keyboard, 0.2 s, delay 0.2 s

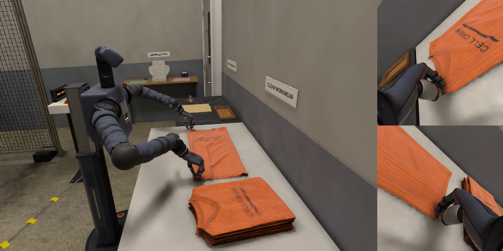R 2 646 1011, 0 100 0, 100 0 6, 0, tips 15 40 124, 21 55 125, 5 54 125, -12 50 122, -28 52 109. L -29 645 1637, 0 100 0, -100 0 -6, 4, tips 15 -37 124, 21 -56 126, 4 -57 126, -13 -57 122, -28 -59 109. Base. Camera 1499, -2 36 93, 100 5 0

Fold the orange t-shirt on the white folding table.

R> d1 r10 w4 z3 thumb 0 -1 0 middle -1 1 0 ring 0 3 0 little 0 3 0 L> d2 r10 s3 x1
